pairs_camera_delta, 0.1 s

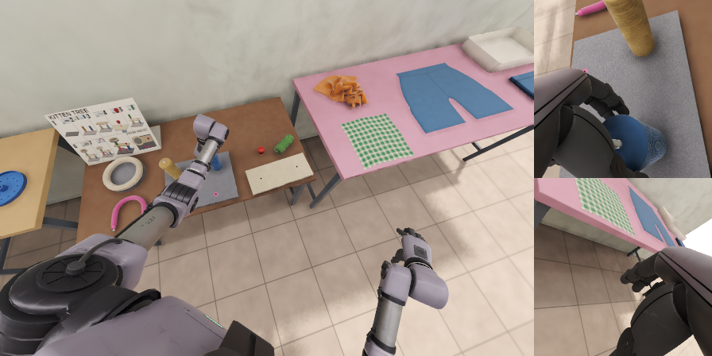R 490 254 665, 24 34 91, 43 -88 21, 96, tips 15 -12 123, 26 105 124, 5 106 125, -16 106 122, -40 102 103. L -292 -121 910, 21 12 97, 70 -72 -6, 65, tips 15 -7 125, 24 -87 126, 5 -86 125, -11 -40 66, -27 -37 59. Base. Head 28 67. Camera 1629, 0 -40 -92

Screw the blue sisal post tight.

R: thumb thumb_x=+0 thumb_y=+0 thumb_z=+0 index index_x=+0 index_y=+0 index_z=+0 middle middle_x=+0 middle_y=+0 middle_z=+0 ring ring_x=+0 ring_y=+0 ring_z=+0 little little_x=+0 little_y=+0 little_z=+0 | L: rotation rx=+0.0 ry=+0.2 rz=+0.5 grip=-7 thumb thumb_x=+0 thumb_y=-4 thumb_z=+0 index index_x=+0 index_y=+4 index_z=+0 middle middle_x=+0 middle_y=+5 middle_z=+0 ring ring_x=+0 ring_y=+0 ring_z=+0 little little_x=+0 little_y=+0 little_z=+0 | base forward=+0 left=+0 turn_left=+0.0
